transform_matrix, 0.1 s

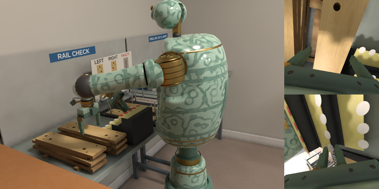R 375 -195 112, -70 24 -68, 64 -21 -74, 20. L 491 48 103, 0 0 -100, -30 -95 0, 110. Base. Camera -88 1117 623, 25 -92 -29, -97 -25 -6
right matrix: 0.317 0.642 -0.698 0.375 0.948 -0.212 0.236 -0.195 0.003 -0.737 -0.676 0.112; gripper: 0.020
left matrix: 0.953 -0.302 0.001 0.491 -0.302 -0.953 0.001 0.048 0.001 -0.001 -1.000 0.103; gripper: 0.110
base: 0.000 0.000 0.000

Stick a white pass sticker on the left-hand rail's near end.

right matrix: 0.317 0.638 -0.701 0.370 0.948 -0.213 0.235 -0.194 0.001 -0.740 -0.673 0.111
left matrix: 0.953 -0.302 0.002 0.491 -0.302 -0.953 0.001 0.048 0.001 -0.001 -1.000 0.091
